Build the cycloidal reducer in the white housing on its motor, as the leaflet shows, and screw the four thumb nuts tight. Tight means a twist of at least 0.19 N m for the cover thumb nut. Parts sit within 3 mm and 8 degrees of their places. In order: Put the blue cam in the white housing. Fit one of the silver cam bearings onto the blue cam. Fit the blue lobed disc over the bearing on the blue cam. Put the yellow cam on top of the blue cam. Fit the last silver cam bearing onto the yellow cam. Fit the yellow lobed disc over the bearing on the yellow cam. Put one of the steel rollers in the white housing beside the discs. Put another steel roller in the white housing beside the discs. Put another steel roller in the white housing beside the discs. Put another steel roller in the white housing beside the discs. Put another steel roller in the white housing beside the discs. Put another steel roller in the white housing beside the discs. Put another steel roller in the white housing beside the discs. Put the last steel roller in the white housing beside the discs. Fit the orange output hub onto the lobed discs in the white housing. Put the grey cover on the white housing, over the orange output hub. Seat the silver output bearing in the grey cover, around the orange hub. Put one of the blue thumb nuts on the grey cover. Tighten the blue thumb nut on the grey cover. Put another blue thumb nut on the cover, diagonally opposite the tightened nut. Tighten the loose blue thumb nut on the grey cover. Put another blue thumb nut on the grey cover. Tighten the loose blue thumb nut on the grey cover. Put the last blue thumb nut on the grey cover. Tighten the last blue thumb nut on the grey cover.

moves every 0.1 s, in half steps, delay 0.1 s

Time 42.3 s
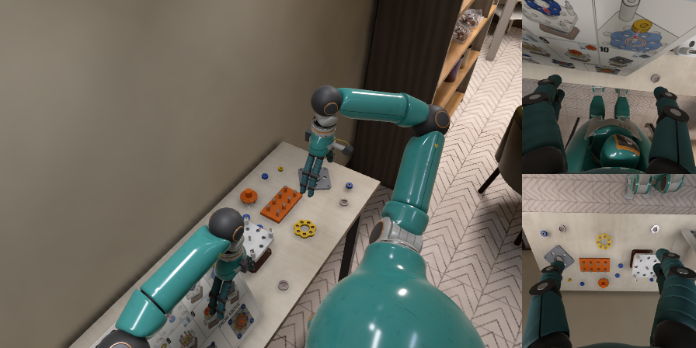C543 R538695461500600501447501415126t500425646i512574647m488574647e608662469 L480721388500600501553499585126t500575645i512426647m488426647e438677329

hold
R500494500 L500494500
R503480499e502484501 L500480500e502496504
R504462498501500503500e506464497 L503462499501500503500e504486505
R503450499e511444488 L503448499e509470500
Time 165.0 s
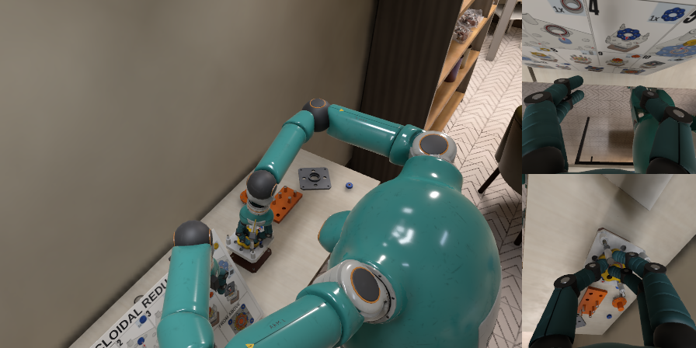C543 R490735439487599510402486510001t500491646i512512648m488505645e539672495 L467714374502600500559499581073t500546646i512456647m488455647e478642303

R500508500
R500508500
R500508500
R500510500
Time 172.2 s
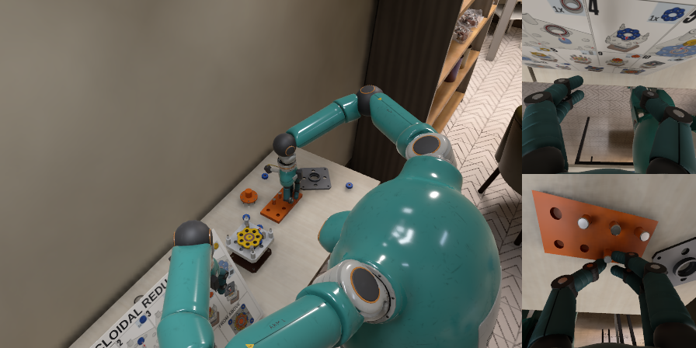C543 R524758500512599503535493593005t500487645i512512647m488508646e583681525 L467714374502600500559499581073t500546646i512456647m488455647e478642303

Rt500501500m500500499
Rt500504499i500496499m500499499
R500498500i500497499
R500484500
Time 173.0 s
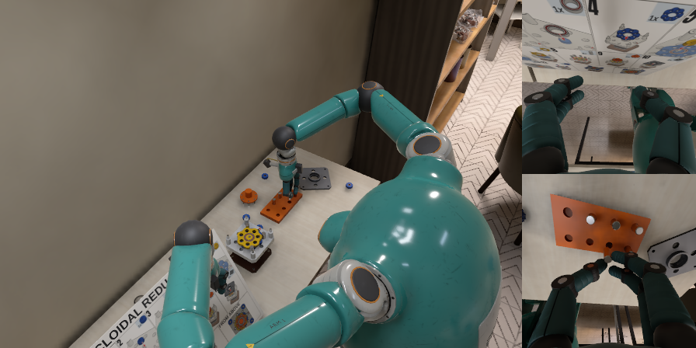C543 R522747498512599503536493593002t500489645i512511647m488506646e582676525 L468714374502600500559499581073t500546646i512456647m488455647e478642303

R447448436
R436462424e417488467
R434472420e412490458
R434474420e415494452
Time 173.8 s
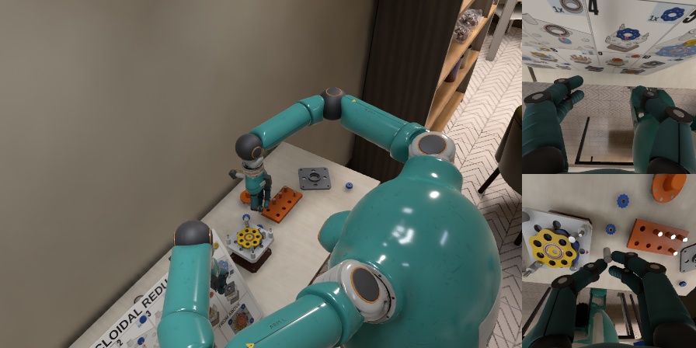C543 R494733464513599503536493593002t500489645i512511647m488506646e547672505 L467714374502600500559499581073t500546646i512456647m488455647e478642303

R435476422e434488425
R441490425e442496422
R446500434498498501500e452500428
R465520458i500496499m500499500
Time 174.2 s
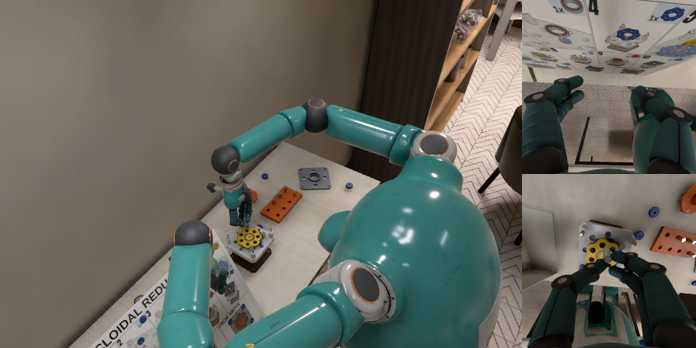C543 R481729448513599503535493593002t500489645i512511647m488506646e535671489 L467714374502600500559499581073t500546646i512456647m488455647e478642303

R485532481500500500500t500503499
R496522498i500496498
Rm500499500
R500500500
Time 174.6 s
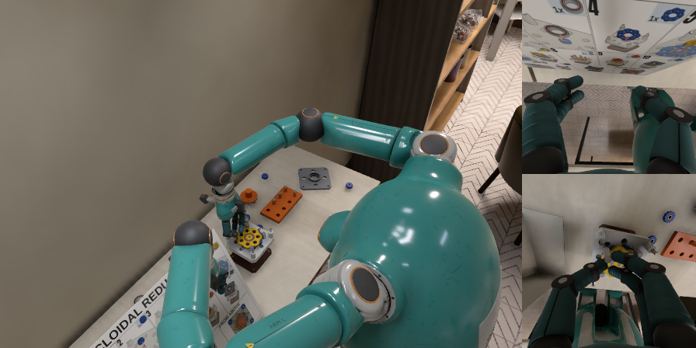C543 R479734446513599503535493593002t500489645i512511647m488505646e533673486 L467714375502600500559499581073t500546646i512456647m488455647e478642303

hold
hold
hold
hold
R503502501502500503500
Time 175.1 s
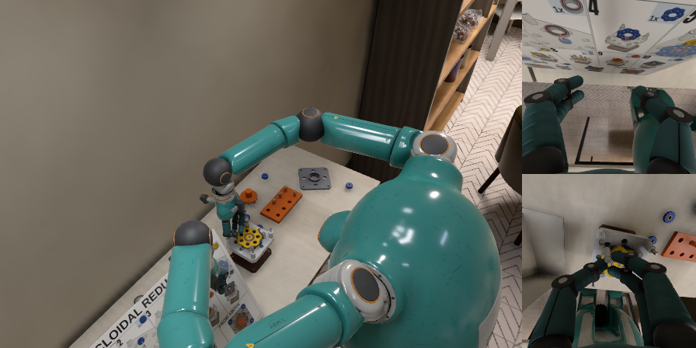C543 R479734446513599503535493593001t500489645i512511646m488505646e533673486 L467714374502600500559499581073t500546646i512456647m488455647e478642303

R504504500504500507500
R504506500504500507500
R503506501
R500508500
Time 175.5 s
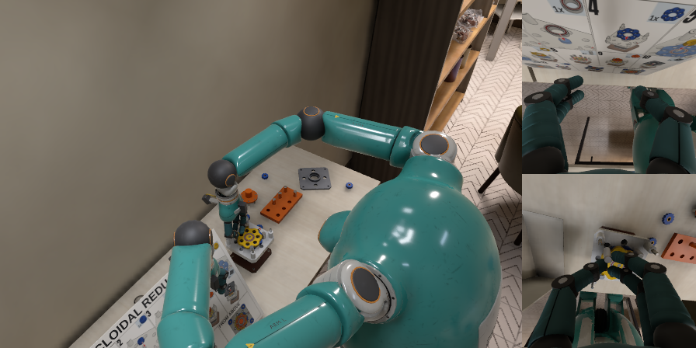C543 R479735446509599505535492593001t500489645i512511646m488505646e534673487 L467714374502600500559499581073t500546646i512456647m488455647e478642303

R500508500
R500508500
R500508500
R500510500
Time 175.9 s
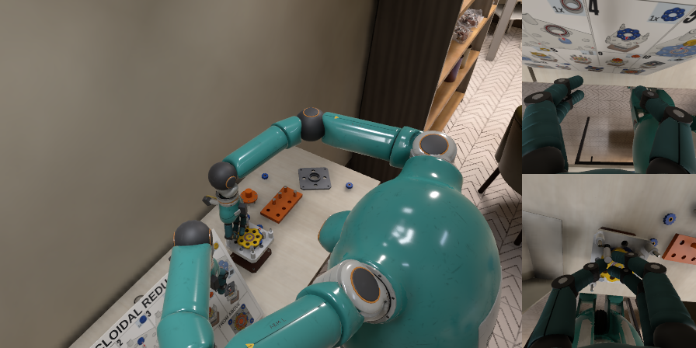C543 R479737446509599505535492593001t500489645i512511646m488505646e534674487 L467714374502600500559499581073t500546646i512456647m488455647e478642303

R500510500
R500508500
R500508500
R501508502
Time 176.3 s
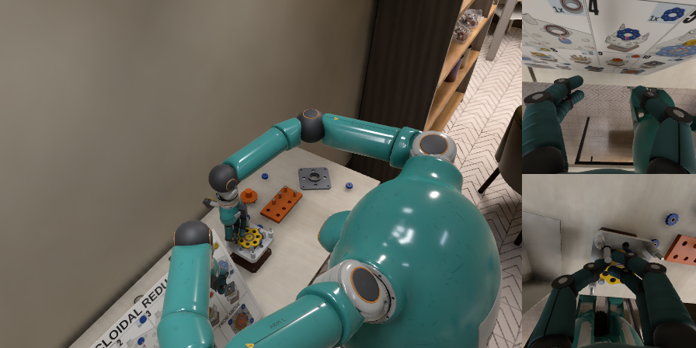C543 R479739446509599505535492593001t500489645i512511646m488505646e534676487 L467714374502600500559499581073t500546646i512456647m488455647e478642303

R501508502
R500506500
R502506499
R502504499
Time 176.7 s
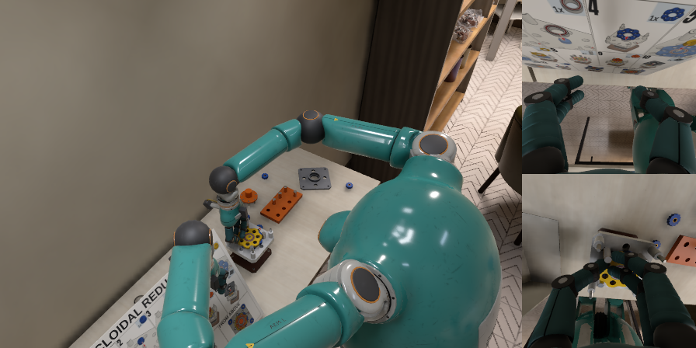C543 R479741446509599505535492593001t500489645i512511646m488505646e534676487 L467714374502600500559499581073t500546646i512456647m488455647e478642303

hold
hold
hold
Rt500501500i500498500
Rt500499500i500499500
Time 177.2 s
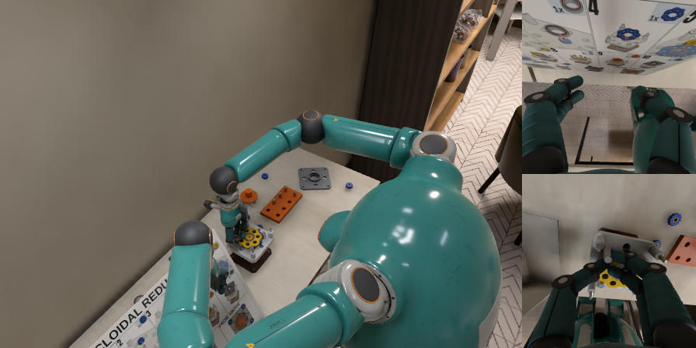C543 R479741446509599505535492593001t500489645i512511646m488505646e534677487 L467714374502600500559499581073t500546646i512456647m488455647e478642303

Rt500498500i500502500m500502500
Rt500497500i500503500m500503500
Rt500496500i500504500m500505500
Rt500496500
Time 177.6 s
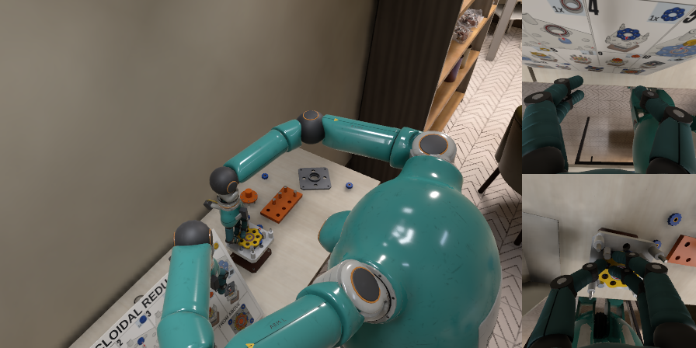C543 R479741446509599505535492593005t500488645i512513647m488507645e534677487 L467714374502600500559499581073t500546646i512456647m488455647e478642303

Ri500501500
Rt500499500m500503500
Rm500502500
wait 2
R503474505t500495501i500505500m500507501
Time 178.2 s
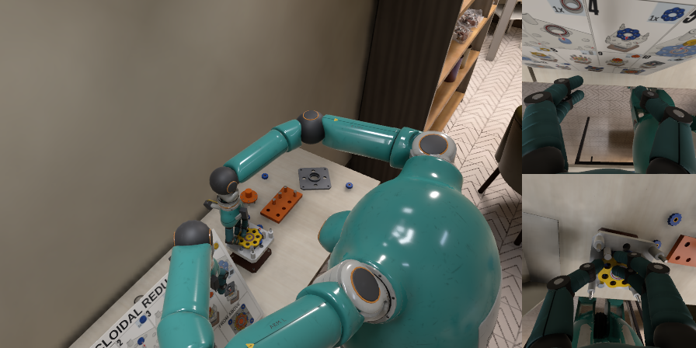C543 R479741446509599505535492593011t500484645i512515647m488511646e534677487 L467714374502600500559499581073t500546646i512456647m488455647e478642303

R508450514500496500500m500508501
R513452527500476500500
R520474535500454500500t500498500
R521488537500440500500m500502500e520484532
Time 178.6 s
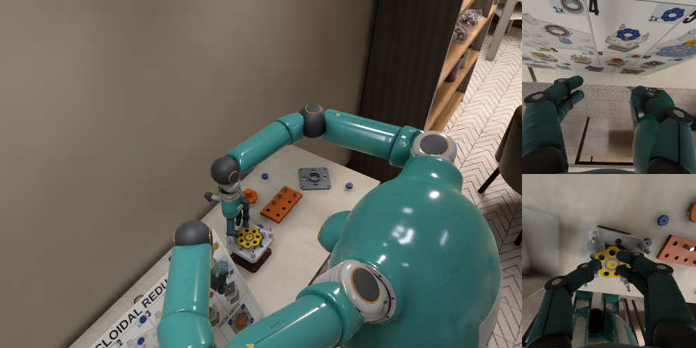C543 R482732450508599506523492597022t500480646i512519647m488518646e537672492 L467714374502600500559499581073t500546646i512456647m488455647e478642303

R519494533500432500500
R516496532500430500500
R518498531500428500500
R518500531501428497500
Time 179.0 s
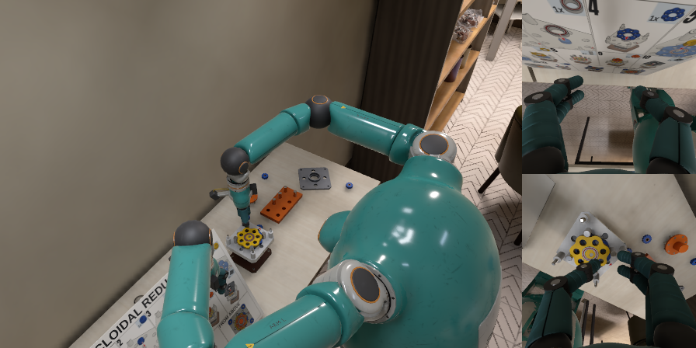C543 R486731458504599510473492596023t500479646i512520647m488520646e542670499 L467714374502600500559499581073t500546646i512456647m488455647e478642303

R518500531501430497500
R518500531500430500500e528492530
R518500531500428500500e529490532
R518500531500428500500e530494529
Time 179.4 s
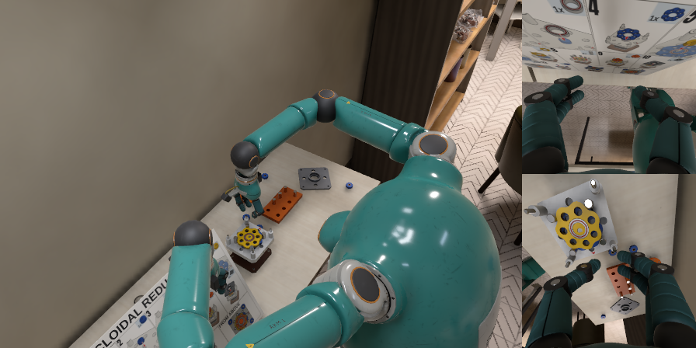C543 R490731464500599511428492568023t500479646i512520647m488520646e548669506 L467714374502600500559499581073t500546646i512456647m488455647e478642303

R518502531502428499500e532498528
R516500532500430500500e535496529
R518504531499430498500
R518502531502428499500
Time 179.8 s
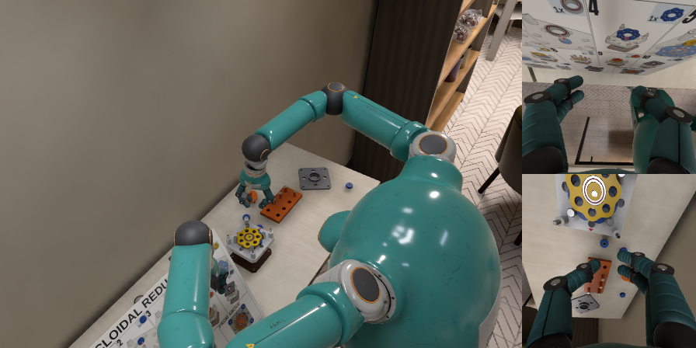C543 R493731471495599510403493521023t500479646i512520647m488520646e556669512 L467714374502600500559499581073t500546646i512456647m488455647e478642303

R516498532503428501500
R518500531500428500500
R518502531500428500500
R516500532500430500500e540494521
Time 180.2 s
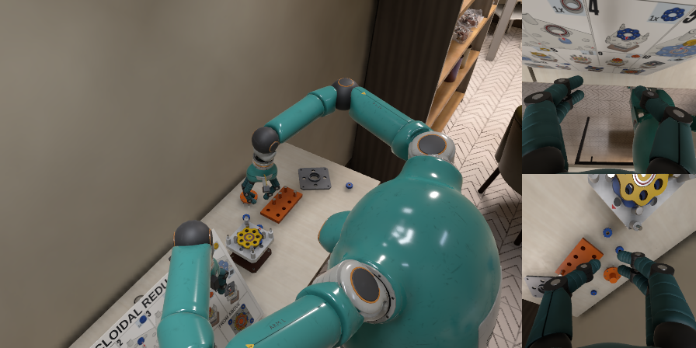C543 R497731478490599507406493468023t500479646i512520647m488520646e564669518 L467714374502600500559499581073t500546646i512456647m488455647e478642303

R517500534500430500500e539492519
R518500531501428502500
R518502531503428501500
R516502532503428501500
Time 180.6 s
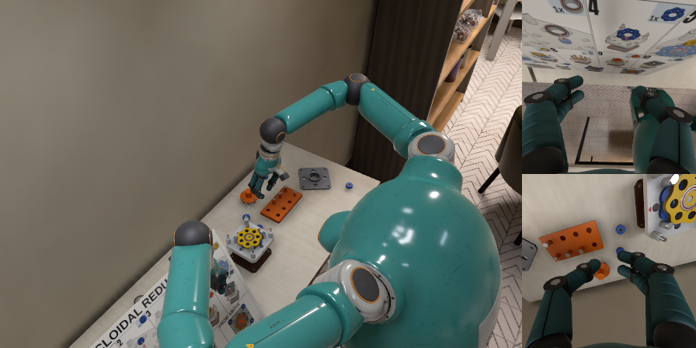C543 R501732485488599502436494424023t500479646i512520647m488520646e573668522 L467714374502600500559499581073t500546646i512456647m488455647e478642303

R516506532500428500500
R515508531500428500500
R515510531500428500500
R514516529501428502500e523504508
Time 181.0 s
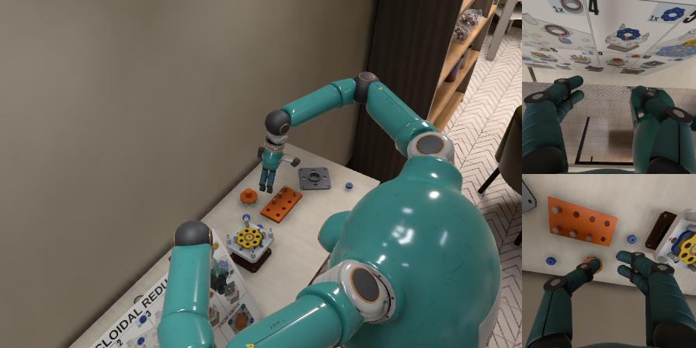C543 R505733492489599496484495401023t500479646i512520647m488520646e580670525 L467714374502600500559499581073t500546646i512456647m488455647e478642303

R513522527501430502500e519504505
R511526519500428500500
R507528517501430502500
R505540513501438502500
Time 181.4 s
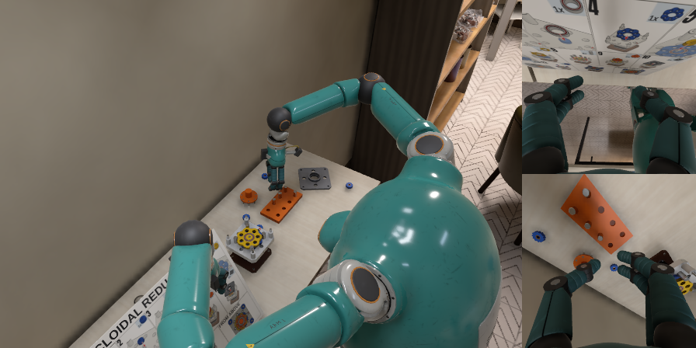C543 R508738497492599491537495407023t500479646i512520647m488520646e582672525 L467714374502600500559499581073t500546646i512456647m488455647e478642303

R502544508501450502500
R502546503500470500500
R501540502
R500524500
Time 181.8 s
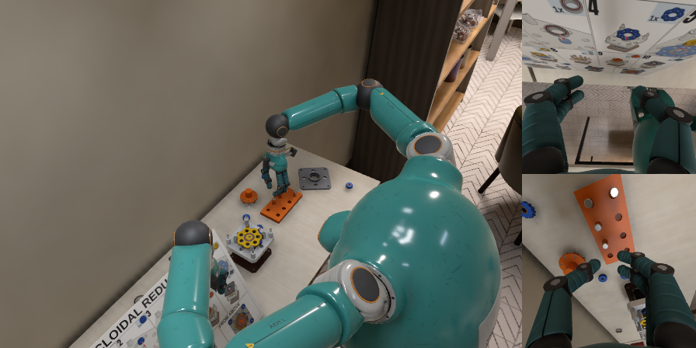C543 R508746498495599489563495422023t500479646i512520647m488520646e582677525 L467714374502600500559499581073t500546646i512456647m488455647e478642303

R500508500
hold
hold
hold
R497522499
